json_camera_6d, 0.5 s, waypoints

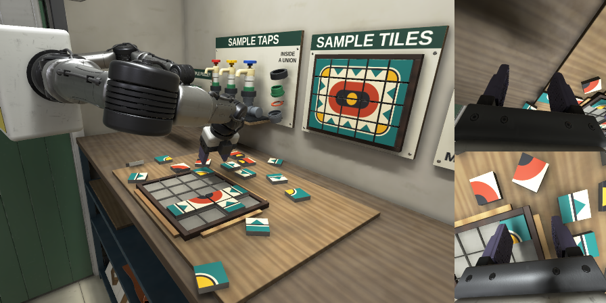R -42 14 822, -27 68 68, 87 -12 47, 60. L -173 -125 1073, -2 95 32, 72 23 -65, 60. Base. Camera 352, 2 -95 -32
{"right": {"position": [-0.042, 0.014, 0.822], "rotation": [-0.405, -0.720, 0.563, 0.873, -0.121, 0.472], "gripper": 0.060}, "left": {"position": [-0.173, -0.125, 1.073], "rotation": [0.690, -0.218, 0.690, 0.724, 0.235, -0.649], "gripper": 0.060}, "base": [0.000, 0.000, 0.000]}

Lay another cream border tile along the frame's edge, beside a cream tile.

{"right": {"position": [0.092, -0.008, 0.894], "rotation": [0.101, -0.666, 0.739, 0.995, 0.064, -0.079], "gripper": 0.060}, "left": {"position": [-0.173, -0.126, 1.073], "rotation": [0.690, -0.218, 0.690, 0.724, 0.235, -0.649], "gripper": 0.060}, "base": [0.000, 0.000, 0.000]}
